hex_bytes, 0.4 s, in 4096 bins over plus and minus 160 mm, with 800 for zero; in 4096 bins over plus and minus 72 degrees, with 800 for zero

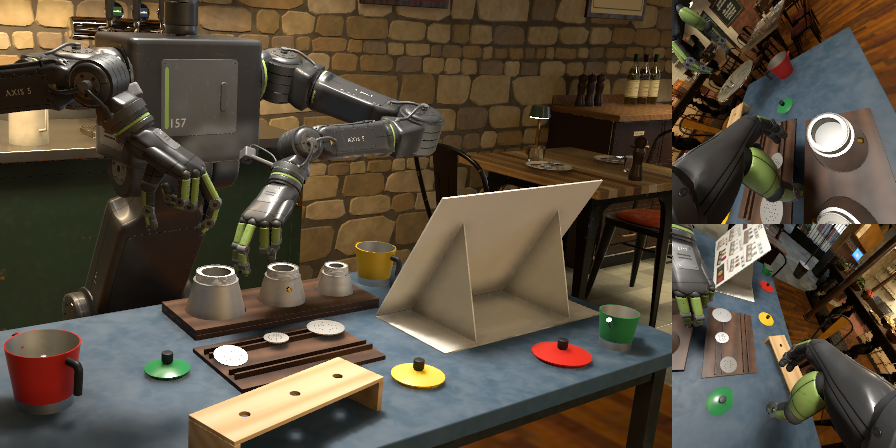R -207 314 1146, 0 100 0, 100 0 -3, 55, tips 15 11 125, 24 82 125, 7 82 125, -10 40 66, -22 39 60. L -112 446 1397, 0 100 -2, 47 2 88, 73, tips 15 -3 125, 24 -91 125, 6 -91 126, -10 -40 65, -21 -39 59. Base. Camera 567, 2 26 97, 100 -6 0

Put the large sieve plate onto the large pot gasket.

8038037FF8008008006C48008008008008008008008008008008008008008008003608F9A307F88025D03D28007DE80080A80480080B80C7F38007F58067F3800807800800800
